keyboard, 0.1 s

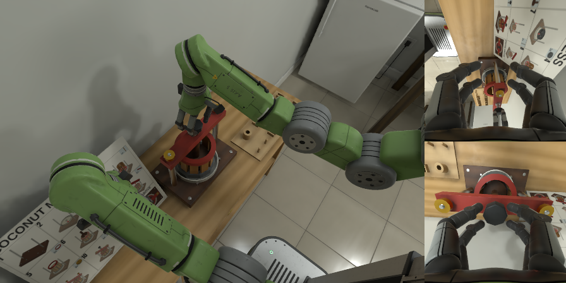R -19 646 476, 0 100 0, -55 0 -84, 41, tips 20 -28 146, 18 28 146, -18 29 146, -18 -29 146. L -170 633 234, 8 96 27, -79 -11 60, 50, tips 19 33 146, 18 -33 146, -18 -34 146, -18 33 146. Base. Camera 928, 4 84 54, 100 -5 0

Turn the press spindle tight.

R> d3 r7 w5 z16 index 0 -1 0 middle 0 -1 0 ring 0 1 0
